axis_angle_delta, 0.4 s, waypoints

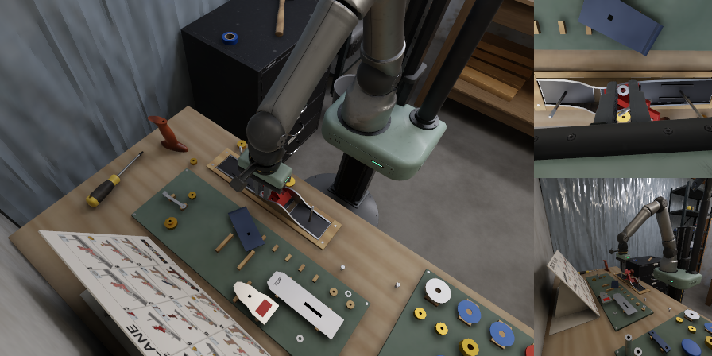R 486 -42 931, -2 -4 -100, 10 -99 4, 13. Base. Camera 846 237 1639, -46 -34 -82, -62 78 3

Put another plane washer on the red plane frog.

position: -4.2 0.0 -3.5; rotation: -0.42 0.50 0.75 1.8; gripper: 1.0
base: 0.0 0.0 0.0
